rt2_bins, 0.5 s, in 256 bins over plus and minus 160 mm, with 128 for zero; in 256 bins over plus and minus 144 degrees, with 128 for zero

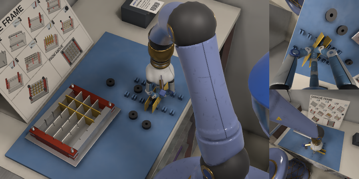R 350 -255 865, -1 0 -100, 100 1 -1, 0, tips 0 -9 147, 6 4 146, -5 4 146. Base. Camera 6 505 1912, 31 -55 -78, -88 -48 -2

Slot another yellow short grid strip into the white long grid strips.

0 160 167 176 128 128 141 255 128 128 128 128 128 128 128 128 128 128 128 128
